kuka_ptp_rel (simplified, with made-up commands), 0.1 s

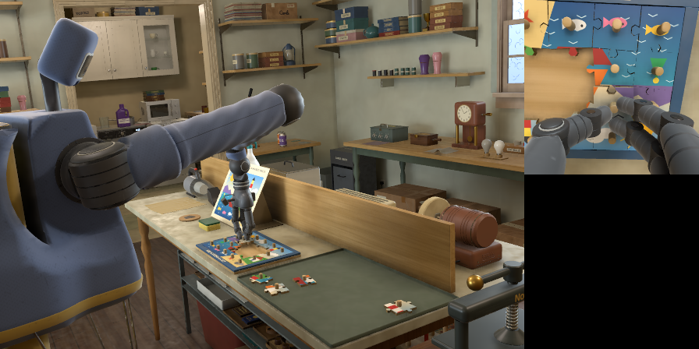R joints 102 2 -111 89 -69 12 99, 741 181 51, 1 1 -100, 20 98 1, 0, tips 0 -11 176, 15 15 178, -15 8 177. Torso joints 641. Base. Camera -372 -1386 656, 60 78 -20, 78 -62 -8

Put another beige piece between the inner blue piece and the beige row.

PTP_REL {A1 -0.06, A2 0.00, A3 -0.09, A4 -0.10, A5 0.07, A6 -0.02, A7 -0.09}
GRIP(0.1)
